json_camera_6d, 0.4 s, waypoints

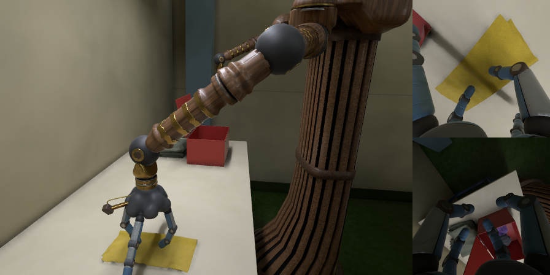R 88 -267 1832, -2 96 27, 17 27 -95, 33, tips 0 -35 179, 58 0 179, 0 17 179, -57 0 179. L -167 306 755, -1 96 27, -99 -6 15, 52, tips 0 36 179, 146 0 157, 0 -36 179, -146 0 158. Base. Camera 534, 2 -96 -27
{"right": {"position": [0.088, -0.267, 1.832], "rotation": [0.986, -0.028, 0.166, 0.167, 0.266, -0.949], "gripper": 0.033, "thumb": [0.000, -0.035, 0.179], "index": [0.058, 0.000, 0.179], "middle": [0.000, 0.017, 0.179], "ring": [-0.057, 0.000, 0.179]}, "left": {"position": [-0.167, 0.306, 0.755], "rotation": [-0.158, 0.267, -0.951, -0.987, -0.056, 0.148], "gripper": 0.052, "thumb": [0.000, 0.036, 0.179], "index": [0.146, 0.000, 0.157], "middle": [0.000, -0.036, 0.179], "ring": [-0.146, 0.000, 0.158]}, "base": [0.000, 0.000, 0.000]}

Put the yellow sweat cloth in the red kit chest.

{"right": {"position": [0.088, -0.267, 1.832], "rotation": [0.986, -0.028, 0.166, 0.167, 0.266, -0.949], "gripper": 0.033, "thumb": [0.000, -0.035, 0.179], "index": [0.058, 0.000, 0.179], "middle": [0.000, 0.017, 0.179], "ring": [-0.057, 0.000, 0.178]}, "left": {"position": [-0.168, 0.320, 0.760], "rotation": [-0.149, 0.268, -0.952, -0.989, -0.052, 0.140], "gripper": 0.053, "thumb": [0.000, 0.036, 0.179], "index": [0.146, 0.000, 0.157], "middle": [0.000, -0.036, 0.179], "ring": [-0.145, 0.000, 0.158]}, "base": [0.000, 0.000, 0.000]}
